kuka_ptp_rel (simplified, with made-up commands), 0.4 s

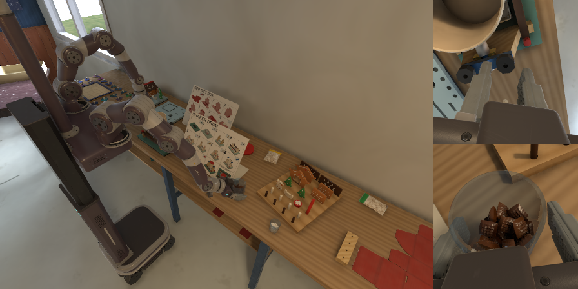R joints 62 71 54 33 -43 -39 17, 406 -629 60, 71 -42 -56, -51 -86 0, 92. L joints -5 25 39 96 1 20 -114, 410 154 208, -1 0 -100, -88 48 1, 33. Torso joints 920. Base. Camera -217 -1008 993, 57 49 -65, 65 -76 0

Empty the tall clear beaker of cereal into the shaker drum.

R: PTP_REL {A1 0.00, A2 -0.13, A3 0.01, A4 0.10, A5 -0.07, A6 0.04, A7 0.06}
R: GRIP(68.7)
